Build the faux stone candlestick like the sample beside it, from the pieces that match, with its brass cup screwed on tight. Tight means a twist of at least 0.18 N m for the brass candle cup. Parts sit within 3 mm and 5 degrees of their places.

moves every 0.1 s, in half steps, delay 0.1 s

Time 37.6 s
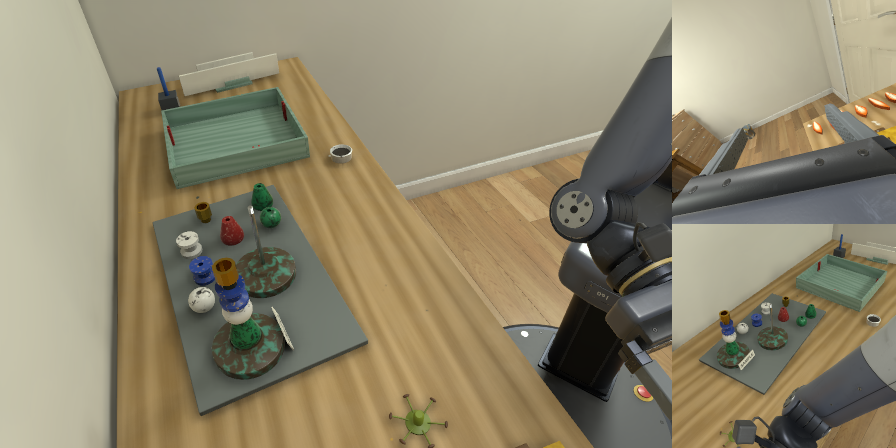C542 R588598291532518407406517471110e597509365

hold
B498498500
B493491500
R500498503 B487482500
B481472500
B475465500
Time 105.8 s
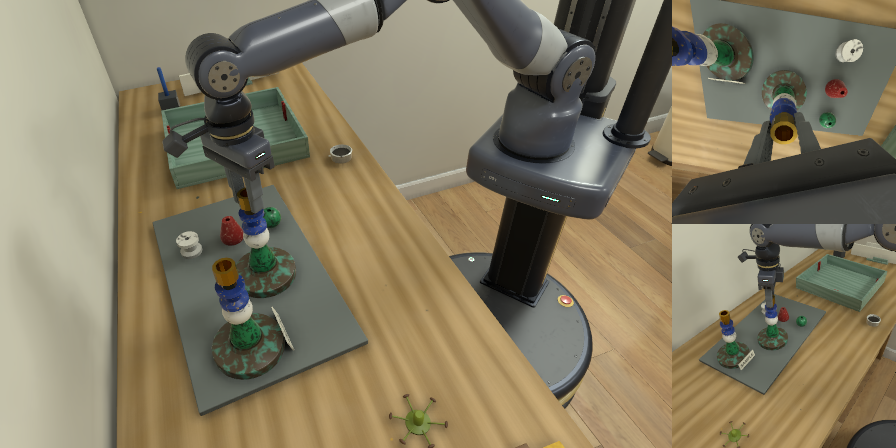C542 R461619396501600501436500577039e535540431

hold
R503496500499492501500
R503498500499454501500
R501498501500414500500
R501498501501396501500
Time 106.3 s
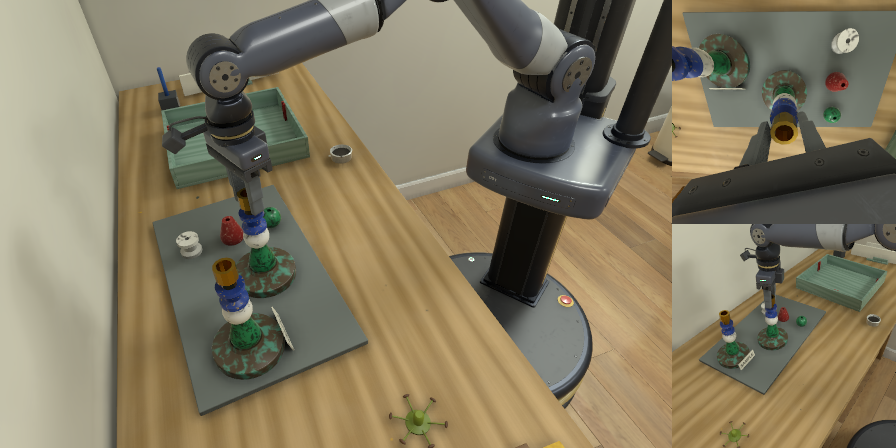C542 R461619396500600500423500563038e535540431

R501498501501392501500
R501498501500392500500
R501498501500392500500
R501498501500392500500
R501498501500392500500
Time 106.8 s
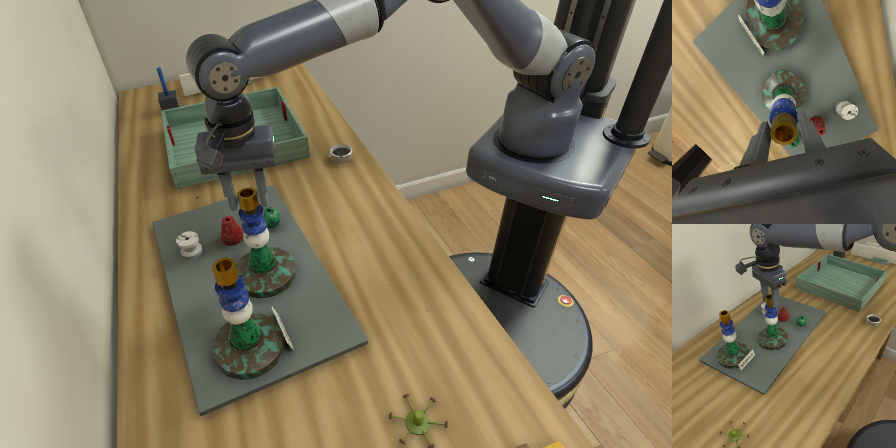C542 R461619396500600501405500469038e535540431

R501498501500390500500
R501498501500390500500
R501498501500392500500
R501498501500392500500
R501498501500390500500
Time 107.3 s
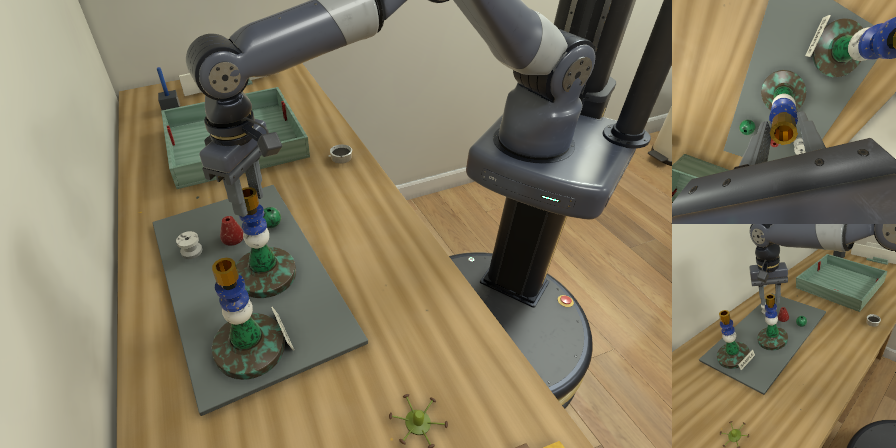C542 R460619396500600501477501403038e535540431

R503498500500390500500
R504498502500390500500
R503498503500398500500
R501498501500438500500
hold
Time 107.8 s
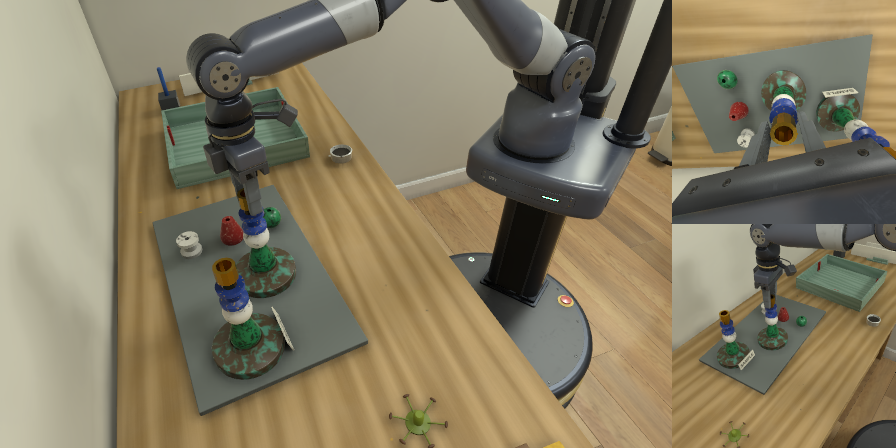C542 R461619396500600501567500425038e535540431

R501498501500496500500
R501498501500500500481
hold
hold
hold
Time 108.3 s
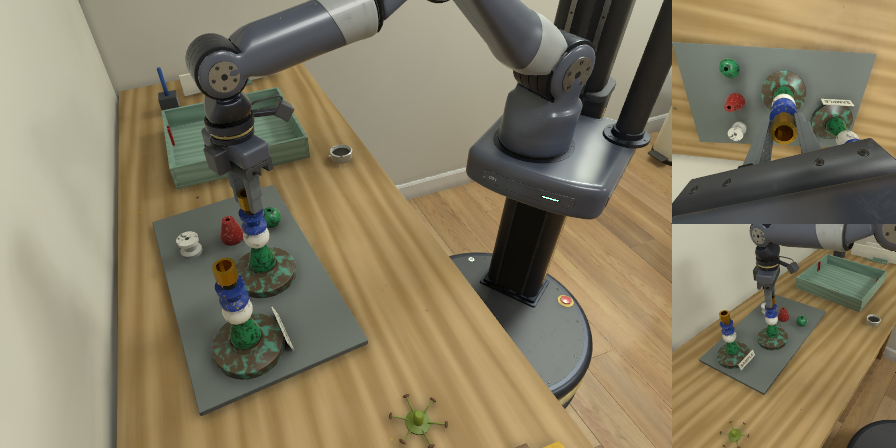C542 R461619396501600501570500428031e535540431

R501500501500506500500
R501500501500540500500
R501500501500578500500
R501500501500596500500
R501500501500596500500
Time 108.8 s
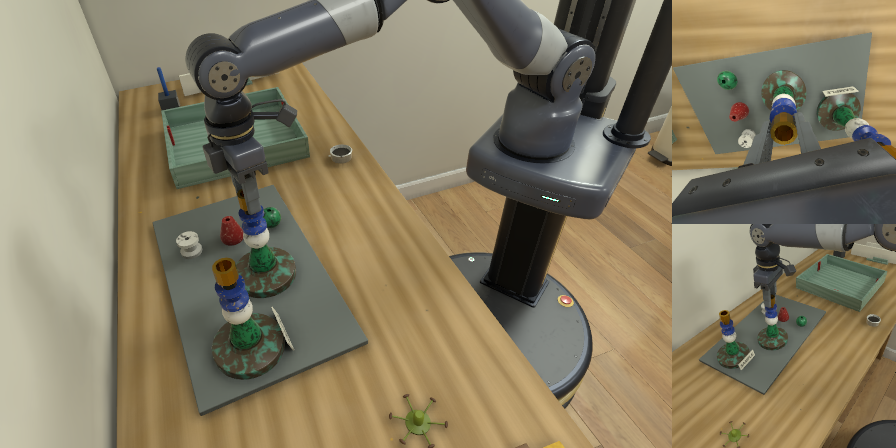C542 R461619396501600501537501407031e535540431

R501500501500596500500
R501500501500598500500
R501500501500598500500
R501500501500596500500
R501500501500598500500
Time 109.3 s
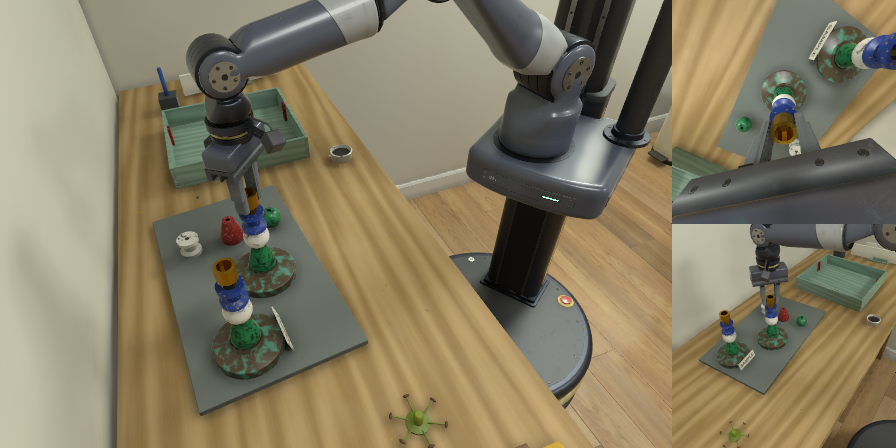C542 R461619396500600501450501414031e535540431

R501500501500596500500
R501500501500596500500
R501500501500592500500
R501500501500570500500
R501500501500546500500
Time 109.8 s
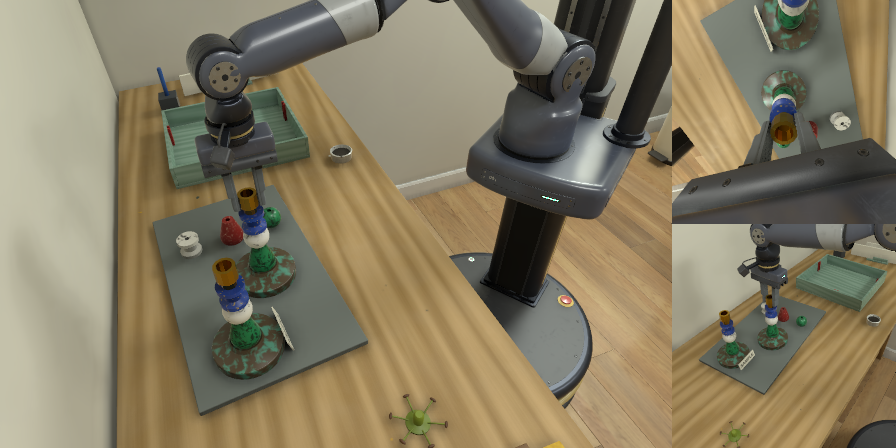C542 R461619396500600501402500483031e535540431

R501500501500536500500
R501500501500534500500
R501500501500534500500
R501500501500532500500
R501500501500532500500
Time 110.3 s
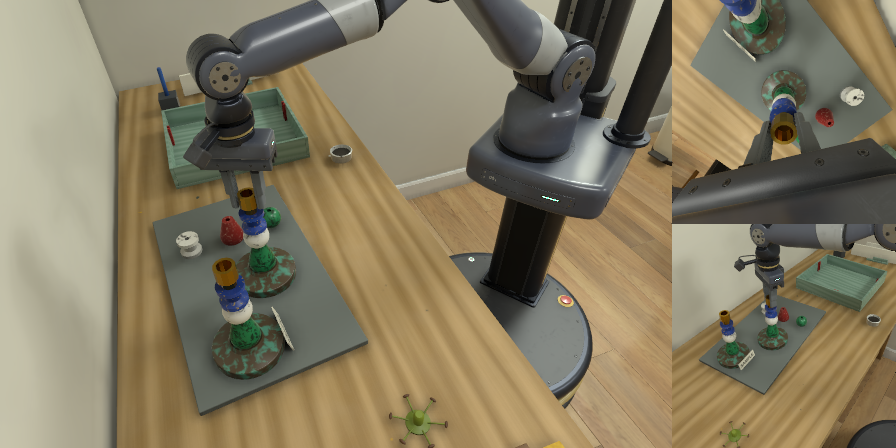C542 R461619396500600501401500517031e535540431

R501500501500534500500
R501500501500532500500
R501500501500532500500
R501500501500534500500
R501500501500532500500
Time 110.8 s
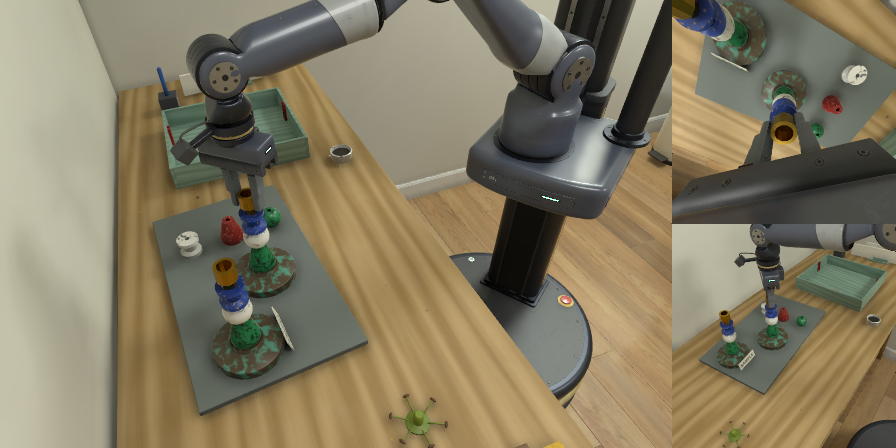C542 R461619396500600501411500545031e535540431

R501500501500520500500
R501498501500494500500
hold
hold
hold
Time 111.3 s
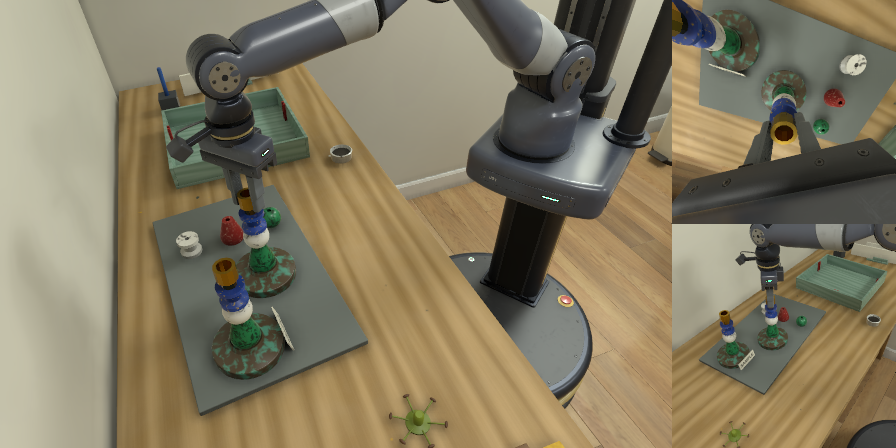C542 R461619396500600501414500551031e535540431

hold
R501502501500506500500
R501504501500514500500
R501504501500522500500
R501504501500522500500
R501504501500516500500
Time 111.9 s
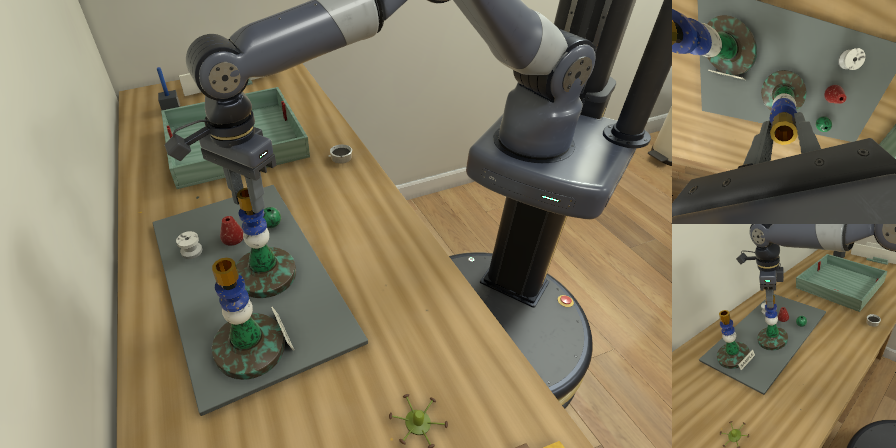C542 R461619396500600501421500561031e535540431

hold
hold
hold
hold
R501504501500514500500
R501504501500526500500
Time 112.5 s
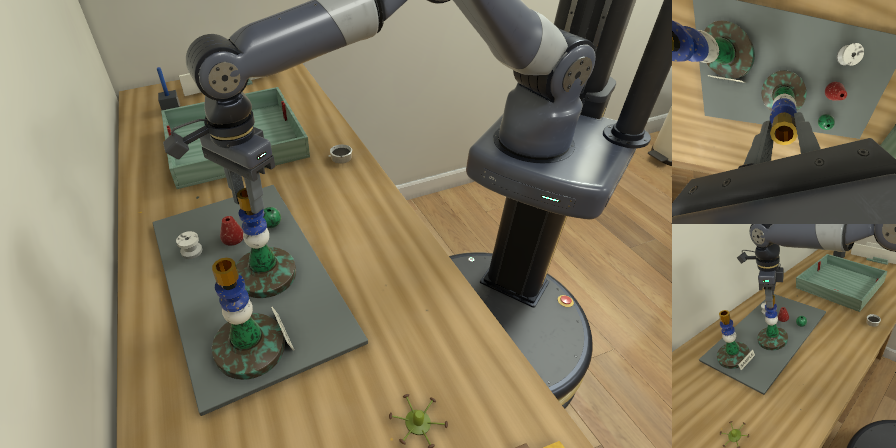C542 R460619396500600501425500566031e535540431

R503504503500520500500
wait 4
R501498501500500500500
hold
hold
hold
R501498501500500500513
hold
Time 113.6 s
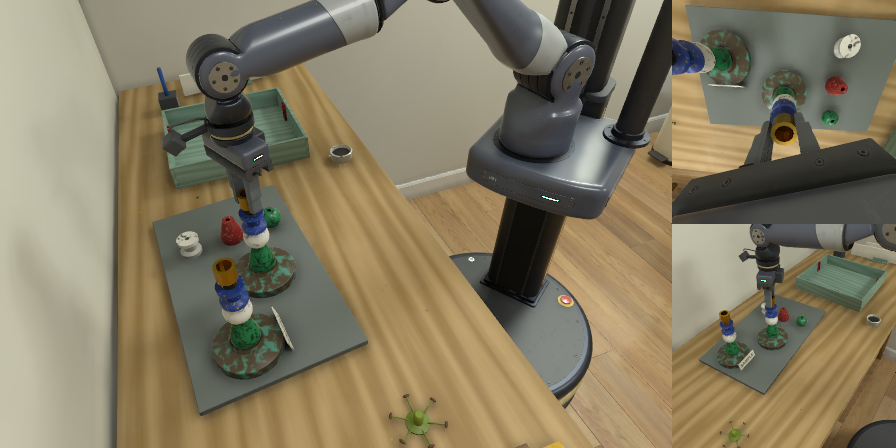C542 R460619396500600501430500571031e535540431

hold
hold
R501492501500500500506
R503478503500502500500
R506458503
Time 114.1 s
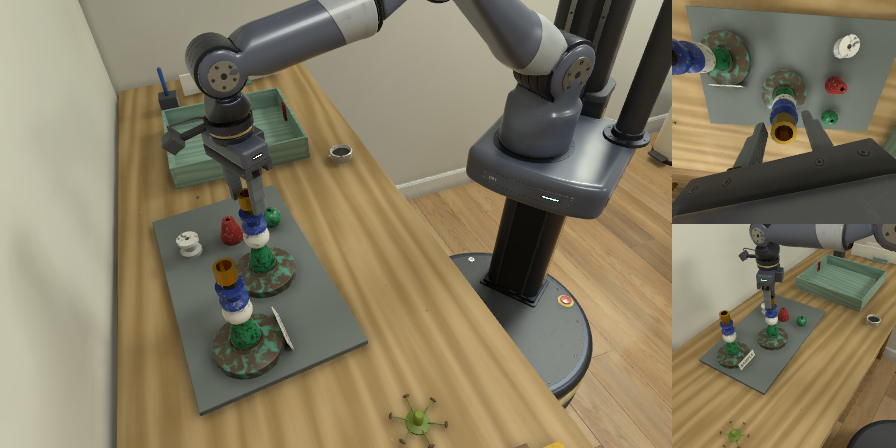C542 R460617396500600501430500572049e535540431

R510440505
R518434508
R536442516
R553458525
R562470530
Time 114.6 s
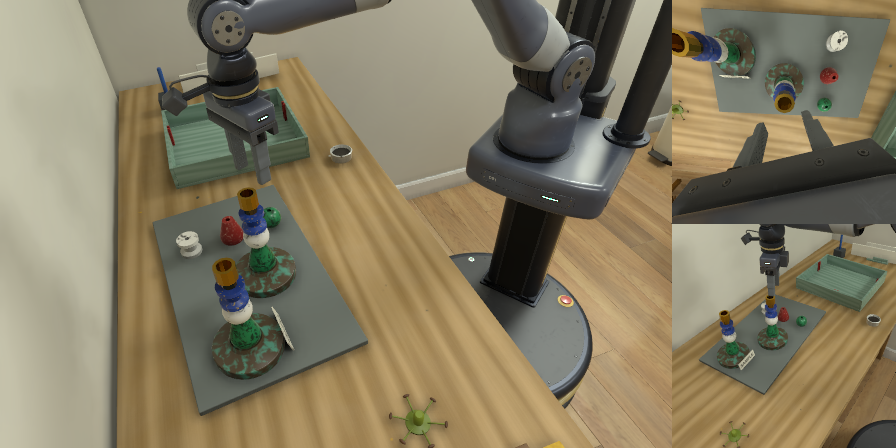C542 R467603399500600501430500572049e543530435

R560480527
R547486522
R529492514
R512496508
hold
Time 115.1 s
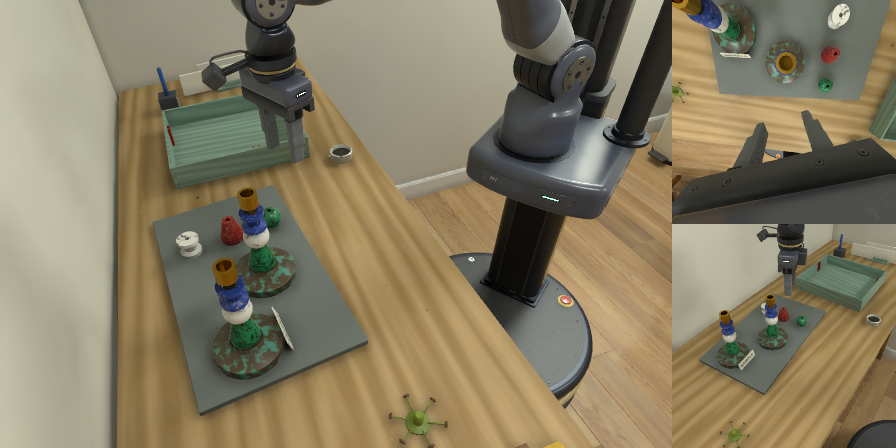C542 R478600404500600501430500572049e552521439

hold
hold
hold
hold
hold
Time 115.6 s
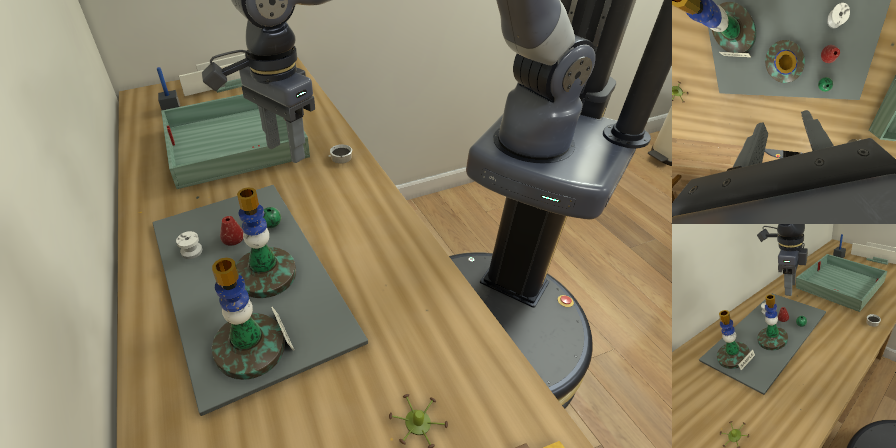C542 R478600404500600501430500572049e552521439

hold
hold
hold
hold
hold
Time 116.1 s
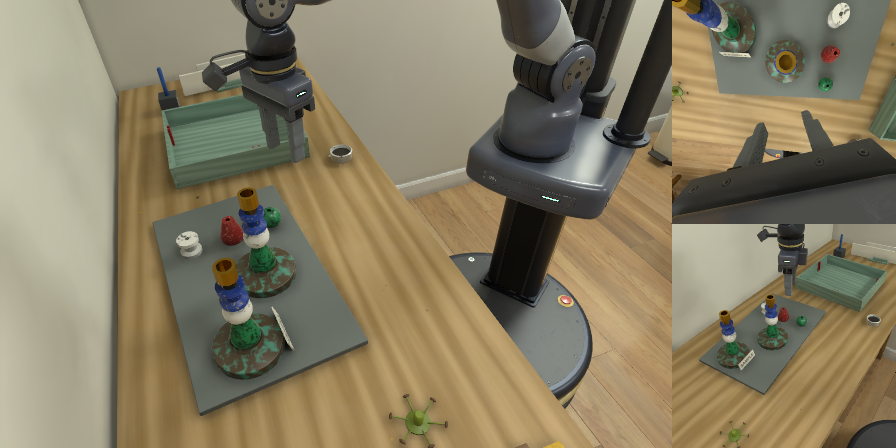C542 R478600404500600501430500572049e552521439

done
